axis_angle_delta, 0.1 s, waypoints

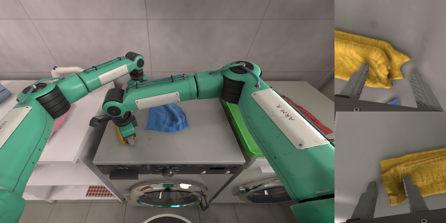R 463 161 17, 1 -1 -100, 88 48 1, 40. L 739 156 21, -5 2 -100, 89 -46 -6, 65. Base. Head 0 45. Camera 138 1 510, 70 0 -71, 0 -100 0

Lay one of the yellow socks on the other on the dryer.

right position: -1.0 -0.5 1.0; rotation: 0.59 0.32 0.74 0.6
left position: 1.0 -0.6 -0.6; rotation: 0.38 0.88 0.30 0.5
base: 0.0 0.0 0.0
head: 0.4 0.0
